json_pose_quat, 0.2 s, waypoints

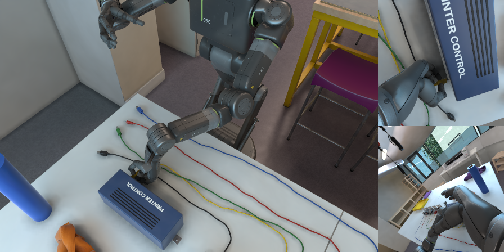R 439 -66 427, -4 98 -18, 99 6 9, 96, tips 15 -12 123, 21 106 124, 4 106 125, -13 107 122, -28 104 102. L 667 100 34, 45 -71 -53, 9 -56 82, 0, tips 17 -35 105, 18 -57 108, 6 -45 64, -10 -43 57, -22 -42 52. Base. Camera 914 598 953, -46 -42 -78, -64 76 -3
{"right": {"position": [0.439, -0.066, 0.427], "rotation": [0.442, -0.507, -0.579, -0.462], "gripper": 0.096, "thumb": [0.015, -0.012, 0.123], "index": [0.021, 0.106, 0.124], "middle": [0.004, 0.106, 0.125], "ring": [-0.013, 0.107, 0.122], "little": [-0.028, 0.104, 0.102]}, "left": {"position": [0.667, 0.100, 0.034], "rotation": [0.445, 0.863, 0.148, 0.187], "gripper": 0.000, "thumb": [0.017, -0.035, 0.105], "index": [0.018, -0.057, 0.108], "middle": [0.006, -0.045, 0.064], "ring": [-0.010, -0.043, 0.057], "little": [-0.022, -0.042, 0.052]}, "base": [0.000, 0.000, 0.000]}

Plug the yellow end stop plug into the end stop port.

{"right": {"rotation": [0.441, -0.507, -0.579, -0.462]}, "left": {"position": [0.671, 0.100, 0.037], "rotation": [0.446, 0.863, 0.147, 0.188], "thumb": [0.019, -0.050, 0.098], "index": [0.022, -0.042, 0.099], "middle": [0.006, -0.045, 0.063], "little": [-0.021, -0.042, 0.051]}}
